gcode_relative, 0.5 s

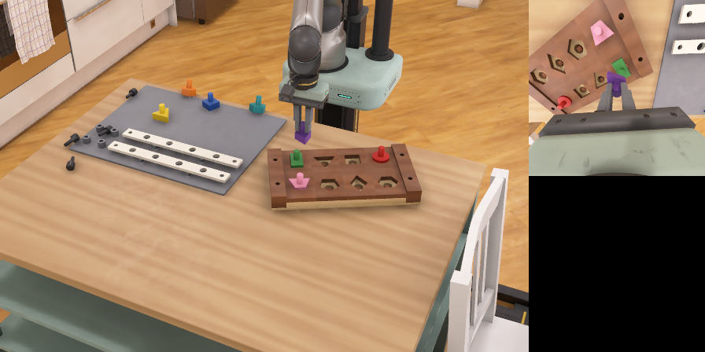R 511 137 145, 0 0 -100, 5 -100 0, 14. Camera 1871 695 1098, -72 -35 -60, -43 90 -1

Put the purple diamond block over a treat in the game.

G91 G1 X19.8 Y109.0 Z-21.6 A0.0 B0.2 C-3.4 S0.1
